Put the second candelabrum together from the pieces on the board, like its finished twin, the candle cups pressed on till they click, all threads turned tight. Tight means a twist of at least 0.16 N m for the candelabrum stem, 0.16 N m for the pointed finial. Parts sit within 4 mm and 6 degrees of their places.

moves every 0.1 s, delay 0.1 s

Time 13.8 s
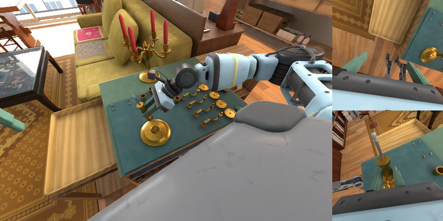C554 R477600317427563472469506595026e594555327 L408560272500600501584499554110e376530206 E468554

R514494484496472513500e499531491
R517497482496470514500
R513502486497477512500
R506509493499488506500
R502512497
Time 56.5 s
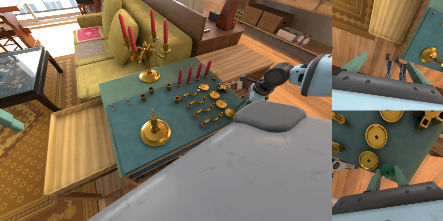C554 R592623344486599507545500589036e639534283 L408559272500600501584499554110e376529206 E468554

R455477487500506500500e497507508
R452479487500506500500
R451480487500507500500
R451480486499507500500
R452480486500506500500
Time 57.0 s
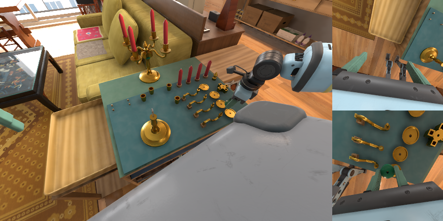C554 R569610337488599509555499583036e637536288 L408560272500600501584499554110e376529206 E468554

R452479487500506500500
R452479487500507501500
R451480487500507501500
R451480486500506500500
R452479486500506500500e459507540
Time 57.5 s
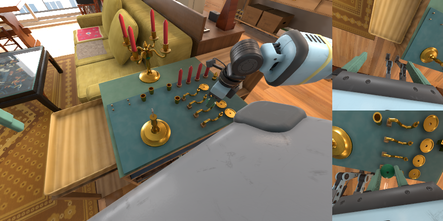C554 R543598329488599510565500576036e625542306 L408560272500600501584499554110e376529206 E468554

R452479486500507500500e453502539
R452480487500507500500
R452480487500506500500
R452479486500506500500
R452479486500507500500
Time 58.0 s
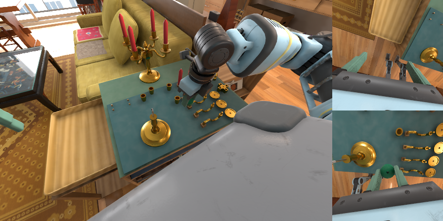C554 R517587322490599512574499568036e599544326 L408559272500600501584499554110e376529206 E468554

R452479486500507500500e442490518
R452480487500506501500e443487512
R454483487500506501500e446488507
R459489488500506500500e453486503
R474500492e472486500
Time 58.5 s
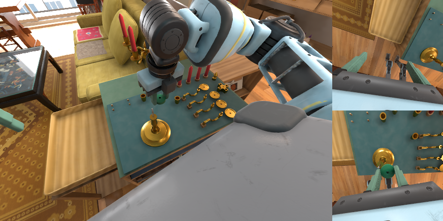C554 R492576314492599513581499558036e567539334 L408559272500600501584499554110e376529206 E468554

R490509497e493495500
R499511500500500501500e501502500
R500507501
R500503500
hold
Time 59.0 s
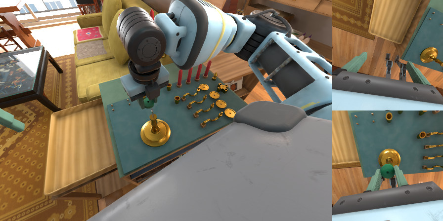C554 R485579312492599513583499555036e560537335 L408560272500600501584499554110e375530206 E468554

R500501500
hold
hold
hold
R505505497
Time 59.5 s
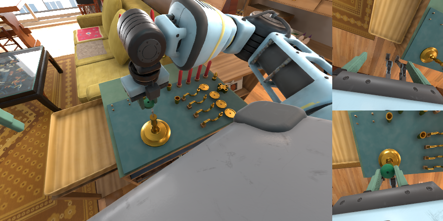C554 R485580312492599513583499555036e560537335 L408560272500600501584499554110e376529206 E468554

R509510496499500501500
R507511497
R503509499
R500508500
R500507500
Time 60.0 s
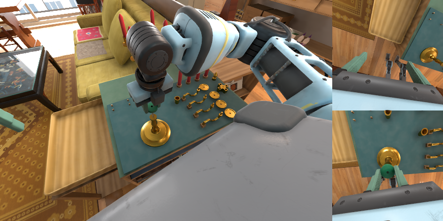C554 R487584311491599512583501555036e563540335 L408560272500600501584499554110e376529206 E468554

R500505500
hold
hold
hold
R500506500
R500513500
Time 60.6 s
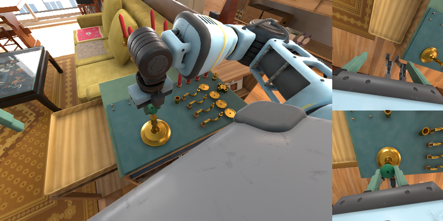C554 R487586311491599512583501555036e563541335 L408560272500600501584499554110e376529206 E468554

R500519500
R500521500
R501518500
R501513500500500500515
R500507500
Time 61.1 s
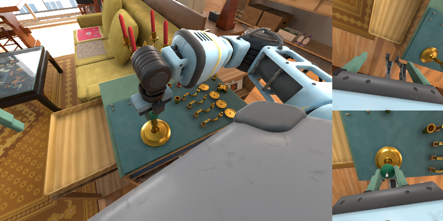C554 R487595311491599512583501555036e564546334 L408560272500600501584499554110e376530206 E468554

hold
hold
hold
hold
R500491500
R500480500
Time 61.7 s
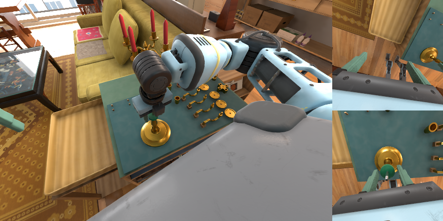C554 R487596311491599512583501555051e564547334 L408560272500600501584499554110e376529206 E468554

R500472500e499483501
R501469501e501481501
R506469504e506482500
R513472510499501500503
R525489519498501499500
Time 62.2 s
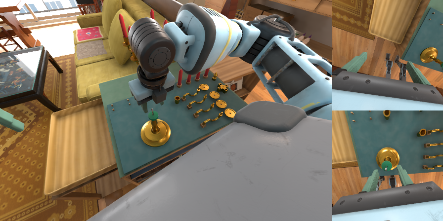C554 R489581312491599512583501555051e564539335 L408560272500600501584499554110e376530206 E468554

R534507526498501499503
R539516529499502499500
R540516530499502499503
R540516529498501499500
R539517529498501499500
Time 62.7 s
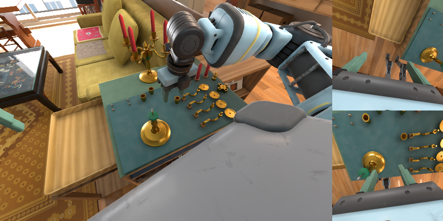C554 R508585327493599509585501553059e586541331 L408560272500600501584499554110e375530206 E468554

R540517529499502499500e537502483
R540516529499502499505e536500482
R540516529499502499500e531502482
R539517529499502499500e527501483
R539517530499502499500
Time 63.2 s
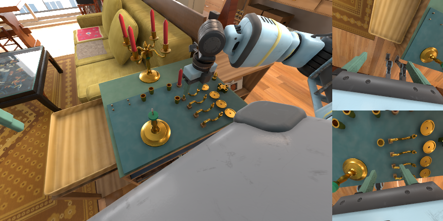C554 R529594343495600507586501550064e606544322 L408560272500600501584499554110e376530206 E468554

R540516529498501499504
R540516529498501499500
R539517529499502499503
R539516529499502499500
R540516529499502499500
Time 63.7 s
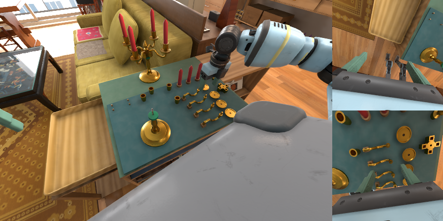C554 R550603359496600504588501548071e616544314 L408559272500600501584499554110e376529206 E468554

R540517529499502499500
R539517529499502499505
R539516529
R538516529499501499500
R536518527499502499500e493502506
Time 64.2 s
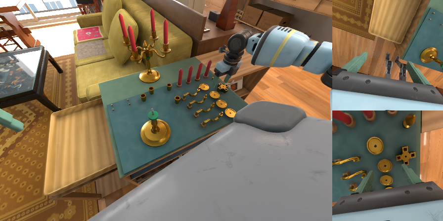C554 R572612375498600501589502545076e619545312 L408559272500600501584499554110e376529206 E468554

R531519523
R519518515
R507516505500500499500
R500510501
R500506501
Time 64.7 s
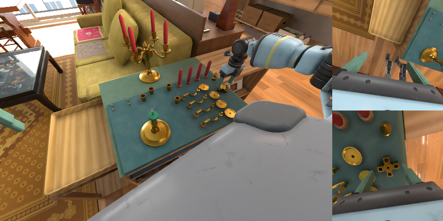C554 R582622384499600500590501544076e615548315 L408560272500600501584499554110e376530206 E468554

R500504500
hold
hold
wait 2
R500507501
R501515501
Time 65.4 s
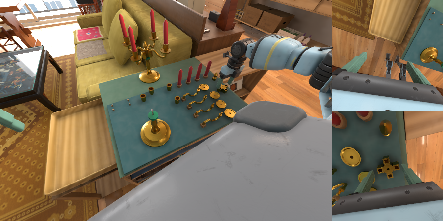C554 R582623384499600500590501544076e615549315 L408560272500600501584499554110e376530206 E468554

R501518500501500500500
R500515500
R500509500
hold
hold
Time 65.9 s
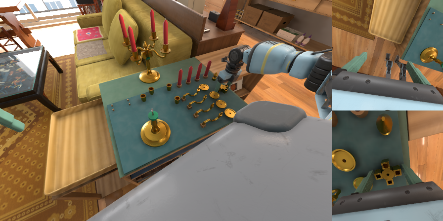C554 R582630384499600501590501544076e613551316 L408560272500600501584499554110e376530206 E468554

R500500500500500500479
hold
hold
hold
hold
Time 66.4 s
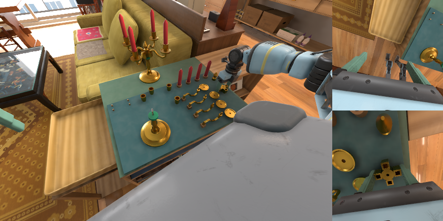C554 R583631384499600501590501544066e613551316 L408560272500600501584499554110e376530206 E468554

hold
R500490500
R498480498
R491470493
R481465486
R471469479
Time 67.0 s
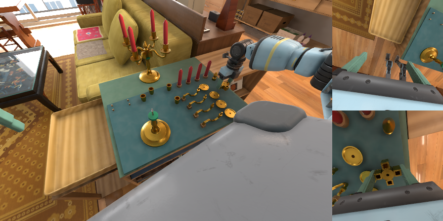C554 R580622382499600501590500544066e615549315 L408560272500600501584499554110e375530206 E468554

R464476474
R462481472499500500500
R460480472e498493503
R460481471e496495504
R460480471e493499506
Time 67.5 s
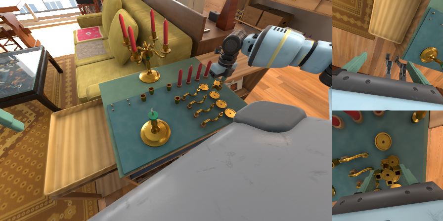C554 R561609367499600501590500544066e618545313 L408560272500600501584499554110e376529206 E468554

R460481471e491498508
R460480471
R460480471
R461480472
R461481472
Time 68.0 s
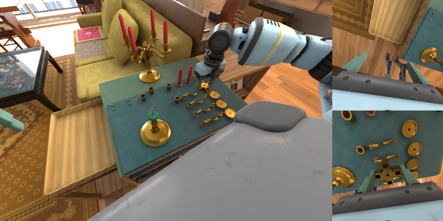C554 R540599351499600501590501544066e612544318 L408560272500600501584499554110e376529206 E468554

R461480471500499500500
R461481471
R461481471e469494517
R461481472e468492516
R461480471e465491515
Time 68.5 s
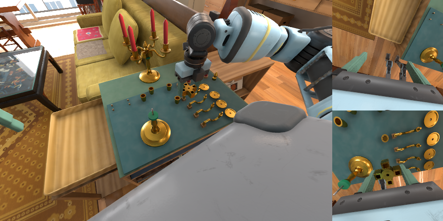C554 R519588335499600501590500544066e598542326 L408559272500600501584499554110e376529206 E468554

R461480471
R461481471
R461480472
R461480472
R463485473e458489505
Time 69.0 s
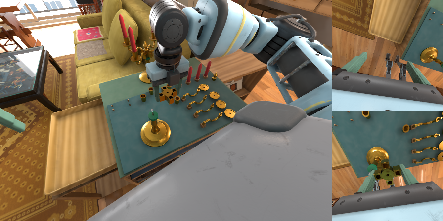C554 R498579320499600501590500544066e576539333 L408560272500600501584499554110e376530206 E468554

R467491475e461490502
R480501485
R493508495
R500510500
R501506500
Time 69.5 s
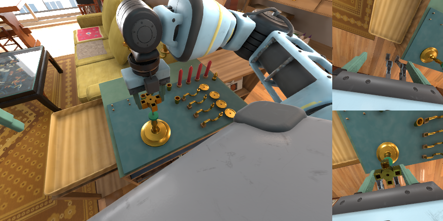C554 R487578311499600500590500544066e560536335 L408560272500600501584499554110e376529206 E468554

R500503500500499500500
hold
hold
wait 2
R500506499
R500511499
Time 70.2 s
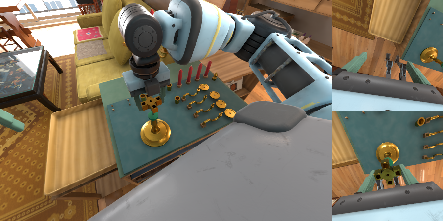C554 R487579311499600500589501545066e561537335 L408560272500600501584499554110e376530206 E468554

R500511499
R500507500
R500506500
R500506500
hold
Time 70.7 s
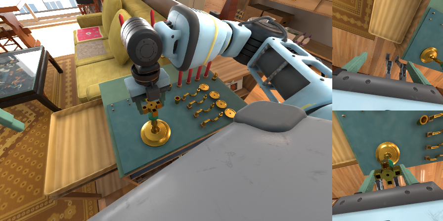C554 R487584311499600500589501545066e561540335 L408560272500600501584499554110e376530206 E468554

hold
R500499500
hold
R500501500
R501507500
R501514500
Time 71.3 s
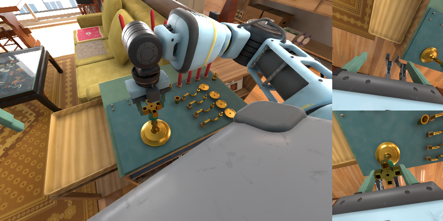C554 R487586311499600500589501545066e561541335 L408560272500600501584499554110e376530206 E468554

R500516500
R500515500500500500513
R500509499
hold
hold
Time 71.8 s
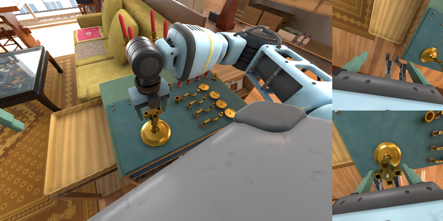C554 R487593311499600500589501545079e561545335 L408560272500600501584499554110e376530206 E468554

hold
hold
R500491500
R500480501
R500471501e501482501
R503469504500499500497
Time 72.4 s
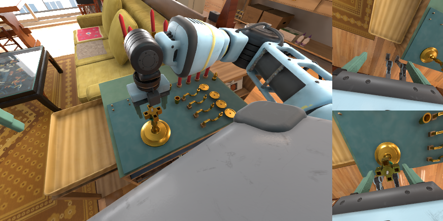C554 R487588311499600500589501545079e561543335 L408560272500600501584499554110e376529206 E468554

R515478515500497501500
R527491528500495501497
R534503535501494501500
R535509537501493501497
R535512537501493501500
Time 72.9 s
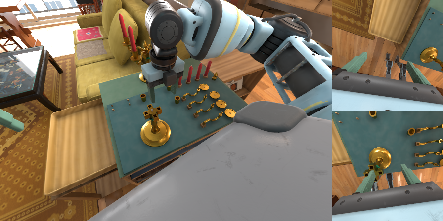C554 R499581323497600501585502552069e574539334 L408559272500600501584499554110e376529206 E468554

R535512536502493501497e540503489
R536512537502493501500e536502488
R536512537501493501497e533503487
R535513537501493501500e529504487
R536512537502493501497e526502487
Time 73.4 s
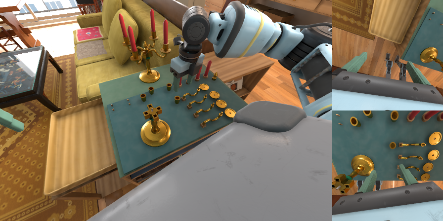C554 R518588344495600503578502563063e595542328 L408560272500600501584499554110e376530206 E468554

R536513536502493500500
R535512537502493501496
R535512537501493501500
R535512537501493501497
R535512536502493501500
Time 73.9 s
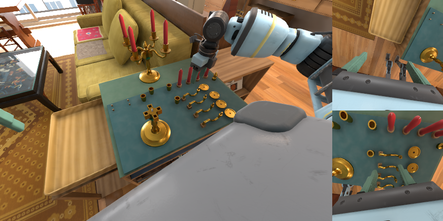C554 R537594364492600504568502573053e606544322 L408560272500600501584499554110e376530206 E468554

R535512536502493501497
R535512537502493501500
R535512537502493501497e500501500
R535512537502492501500e497500502
R535511536502492501497e493502505
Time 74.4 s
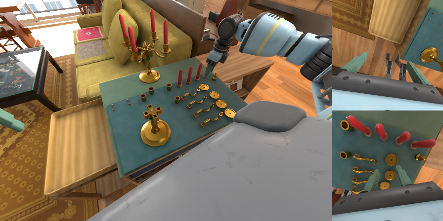C554 R556601384490599506558502581047e609545320 L408560272500600501584499554110e376530206 E468554

R534512537502493501500e488504508
R534512536502493501497
R530513532502494501500
R526514529501495501500
R517515520501496500500
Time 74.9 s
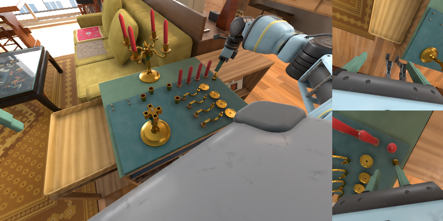C554 R573608403486599506547501588041e602547324 L408559272500600501584499554110e376529206 E468554

R507515509
R501511502
R499508501
R499504501
R500502500
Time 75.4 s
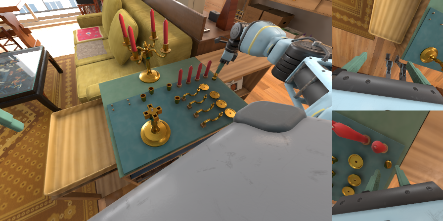C554 R577614407486599507545500589041e595550327 L408559272500600501584499554110e376529206 E468554

hold
R500500500
hold
hold
hold
R499509500
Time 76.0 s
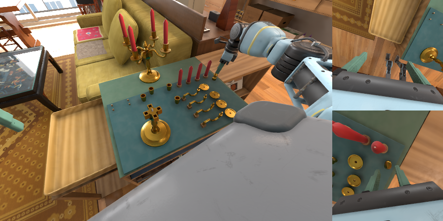C554 R577614407487599507545500589041e595551327 L408559272500600501584499554110e376529206 E468554

R498519501
R498527502
R498528502
R499526501
R499520500
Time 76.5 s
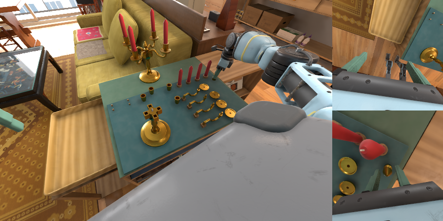C554 R576626408486599507545500589041e590555328 L408559272500600501584499554110e376529206 E468554

R499512500
hold
hold
R500499501500499500473
hold
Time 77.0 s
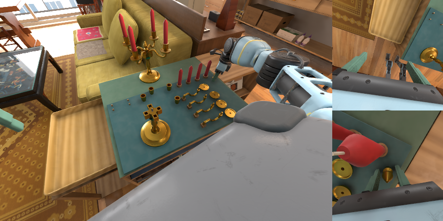C554 R576630408486599507545500589041e588558329 L408559272500600501584499554110e376529206 E468554

R500500500500500500500
hold
hold
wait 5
R500490499
R498480498
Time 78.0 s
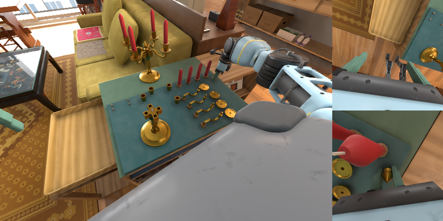C554 R576630408486599507544500590024e587558329 L408559272500600501584499554110e376529206 E468554

R492473492e524483494
R484473484
R478475476
R471478469
R466480464
